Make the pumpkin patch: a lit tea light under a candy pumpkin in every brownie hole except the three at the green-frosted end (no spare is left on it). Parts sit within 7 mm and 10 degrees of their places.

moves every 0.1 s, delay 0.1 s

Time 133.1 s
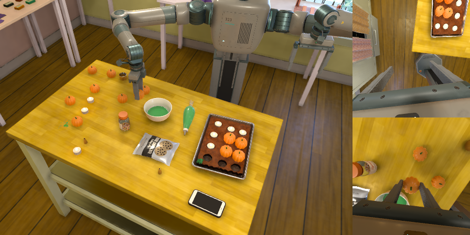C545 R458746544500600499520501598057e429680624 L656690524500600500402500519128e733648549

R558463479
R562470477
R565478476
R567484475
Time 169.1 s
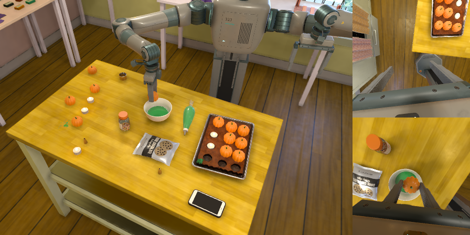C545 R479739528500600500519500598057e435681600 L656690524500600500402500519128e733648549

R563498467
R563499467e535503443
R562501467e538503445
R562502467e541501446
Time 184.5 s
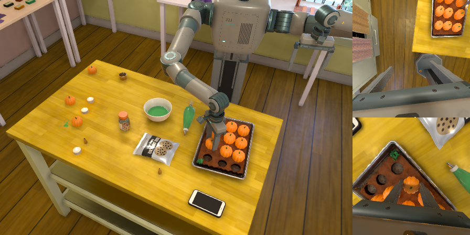C545 R550760468499600500465500594056e501691539 L656690524500600500402500519128e733648549

R499502501500500499510
R499501501500500499509
R500499501
R500491501500500500500
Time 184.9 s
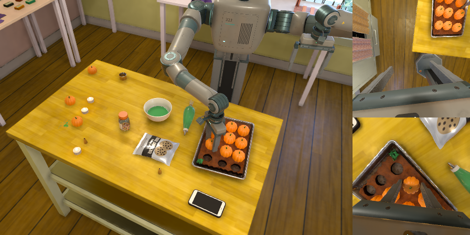C545 R550761468500600500465500594065e501692539 L657690524500600500402500519128e733648549

R500481502
R499467503
R499457505500500500540
R498447511500500500540
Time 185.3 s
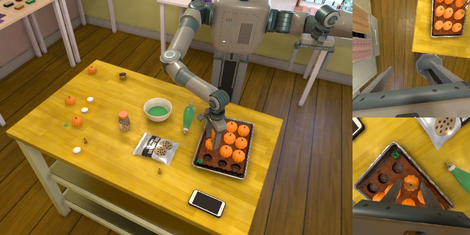C545 R550755469500600500465500594066e500689539 L657690524500600500402500519128e733648549

R498444520500500500530
R497445531
R496451542
R495459551
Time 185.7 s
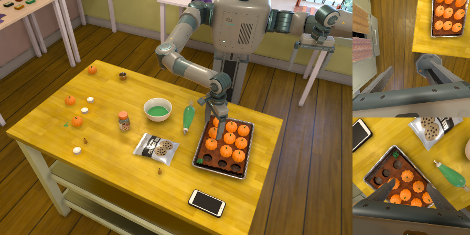C545 R550737475500600499465501594110e495681539 L657690524500600500402500519128e733648549

R495467556e465476516
R495476557e466478518
R495483554
R496489545
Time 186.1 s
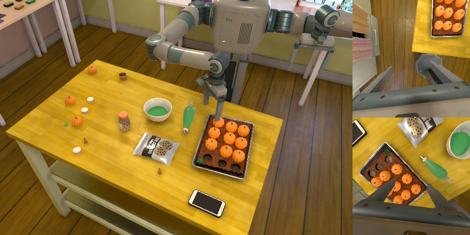C545 R548726493500600498465501594110e483673545 L656690524500600500402500519128e733648549

R497493534
R498496521
hold
hold
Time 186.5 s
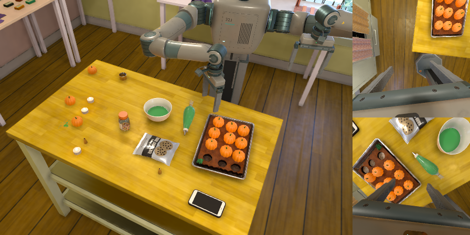C545 R547724503500600499465501594110e477671548 L656690524500600500402500519128e733648549

hold
R499500502
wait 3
R497500502
hold
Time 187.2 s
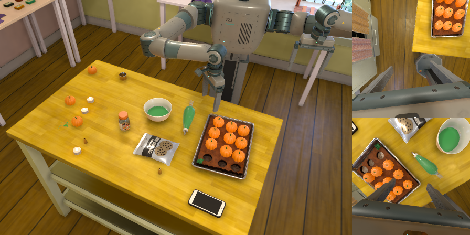C545 R547724503500600500465500594110e477671549 L657690524500600500402500519128e733648549

R497500502
hold
hold
hold
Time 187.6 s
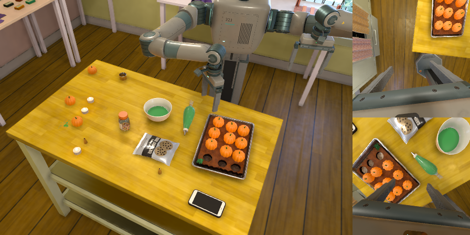C545 R546724503500600500465500594110e476671549 L656690524500600500402500519128e733648549

hold
hold
hold
hold
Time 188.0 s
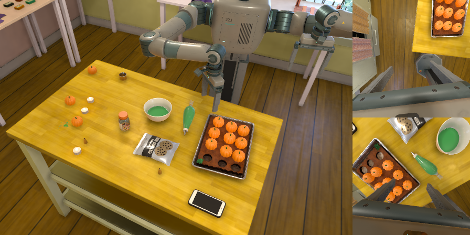C545 R546724503500600500465500594110e476672549 L657690524500600500402500519128e733648549

hold
hold
hold
hold
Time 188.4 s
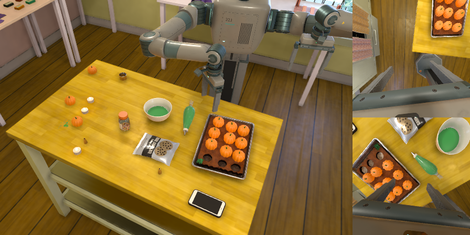C545 R546724503500600500465500594110e476672549 L657690524500600500402500519128e733648549

done
